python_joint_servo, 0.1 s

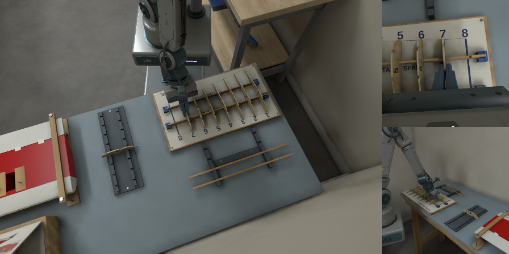R joints -40 17 -27 144 -44 -14 -138, 454 117 40, 48 17 -86, 34 -94 0, 2. Torso joints 488. Base. Camera 838 153 853, -37 -2 -93, -2 100 -1
arm.servo_j([-0.705, 0.293, -0.475, 2.510, -0.761, -0.236, -2.410])
arm.gripper.move(0.002)
torso.move(0.488)
base.move(0.000, 0.000, 0.000)

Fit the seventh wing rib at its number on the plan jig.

arm.servo_j([-0.719, 0.314, -0.489, 2.511, -0.740, -0.257, -2.425])
arm.gripper.move(0.000)
